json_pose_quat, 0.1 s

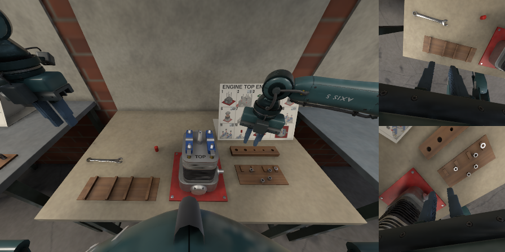R 419 -221 188, 0 0 -100, -41 -91 0, 22. L 374 331 316, -1 0 -100, 0 -100 0, 29. Base. Head 0 41. Camera 114 0 527, 75 0 -66, 0 -100 0
{"right": {"position": [0.419, -0.221, 0.188], "rotation": [0.000, 0.978, -0.208, 0.002], "gripper": 0.022}, "left": {"position": [0.374, 0.331, 0.316], "rotation": [0.002, 1.000, 0.002, -0.005], "gripper": 0.029}, "base": [0.000, 0.000, 0.000], "head": [-0.001, 0.719]}

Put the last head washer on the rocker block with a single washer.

{"right": {"position": [0.416, -0.264, 0.159], "rotation": [0.001, 0.964, -0.267, 0.004]}}
